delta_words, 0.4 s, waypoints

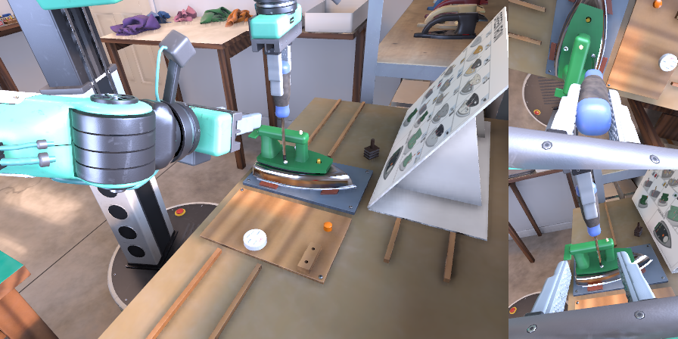R -51 222 441, 46 35 82, 87 1 -50, 52. L 22 230 571, -1 100 0, -40 -1 -91, 29. Base. Camera 1254, -6 58 81, 99 11 0

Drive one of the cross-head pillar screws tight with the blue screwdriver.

R right 0 L near 1 tipaway 1 ccw 55 close 11
